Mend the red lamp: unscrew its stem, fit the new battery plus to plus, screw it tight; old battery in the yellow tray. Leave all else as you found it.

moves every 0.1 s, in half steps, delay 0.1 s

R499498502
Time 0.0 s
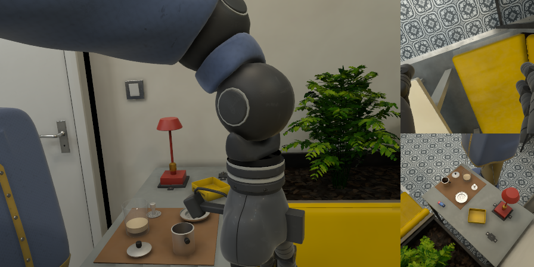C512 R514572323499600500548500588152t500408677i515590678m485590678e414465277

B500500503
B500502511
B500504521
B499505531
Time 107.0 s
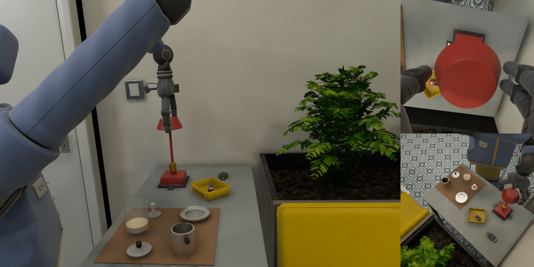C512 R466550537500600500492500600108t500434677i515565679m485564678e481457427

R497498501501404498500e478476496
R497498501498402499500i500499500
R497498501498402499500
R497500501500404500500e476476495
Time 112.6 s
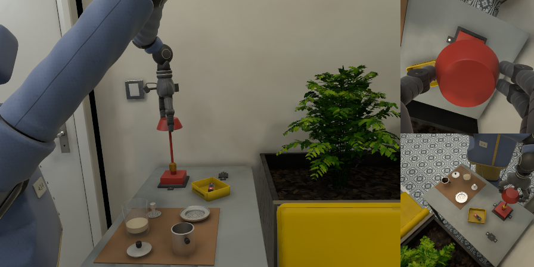C512 R466550537501600500482500598089t500443677i515554678m485555678e473448425

Rt500520498i500486499m500482498
Rt500517499i500488500m500484499
Rt500515499i500489500m500486499
Rt500508500i500494500m500492500
Rt500501500i500499500m500499500
Rt500499500i500501500m500501500
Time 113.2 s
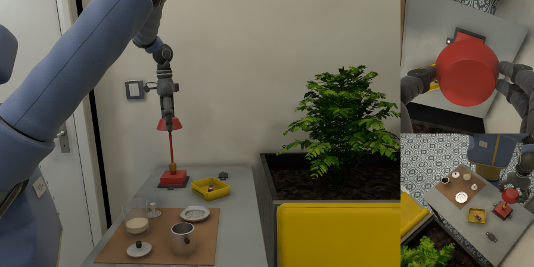C512 R466550537500600500486500599088t500443676i515554678m485555678e473448425

Rt500498500i500502500m500502500
R497498501t500497500i500503500m500503500
R497486501t500493500i500507500m500507500
R496466500t500487500i500514500m500512500e481482499
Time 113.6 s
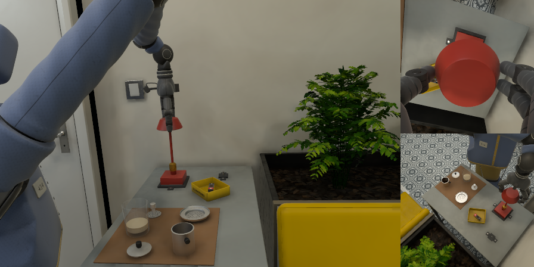C512 R466550537500600500488500599094t500440676i515557678m485558678e473448424

R496442500t500491500i500510500m500510500e451458495
R496422500m500505500e433446492
R496412500e436452494
R497412501e445462499
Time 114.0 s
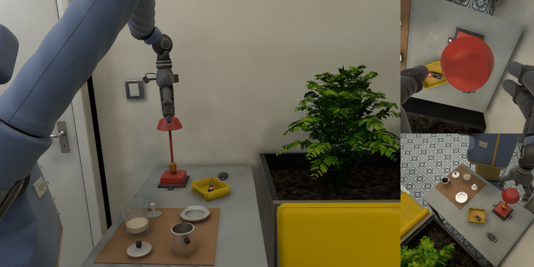C512 R466541537500600500488500599115t500430676i515568678m485568678e464440423

R499420502e449468505
R497432501
R496452500
R497472501
